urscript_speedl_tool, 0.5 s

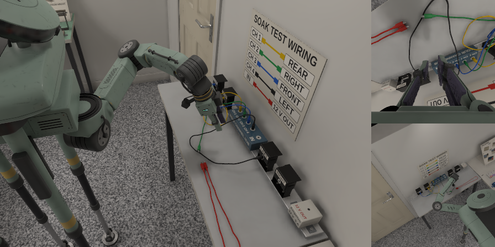R 112 601 682, 39 91 11, 12 -17 98, 22. Base. Camera 756, 0 66 75, 100 1 0

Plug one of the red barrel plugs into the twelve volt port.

speedl(in_tool([0.031, -0.034, -0.013, -0.01, 0.32, -1.50]), a=5)
rq_move(209)
set_base([0.000, 0.000, 0.000])
